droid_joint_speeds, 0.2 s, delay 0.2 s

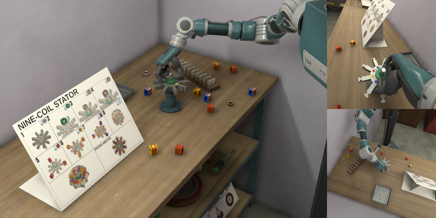R joints -21 52 31 88 88 -70 -22, 391 -473 919, -6 38 -92, 100 9 -3, 20, tips 16 22 107, 17 71 108, 6 44 67, -10 42 59, -21 40 54. Torso joints 783. Base. Camera 895 1049 1858, -25 -80 -55, -95 30 -1

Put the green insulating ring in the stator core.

[-0.01, 0.02, 0.03, 0.03, 0.01, -0.02, 0.04, 0.75, 0.001, -0.011, 0.001, 0.000, 0.014, 0.001, 0.000, 0.000, 0.000, 0.000, 0.000, 0.000, 0.000, 0.000, 0.000, 0.000, 0.000, 0.000, 0.00]
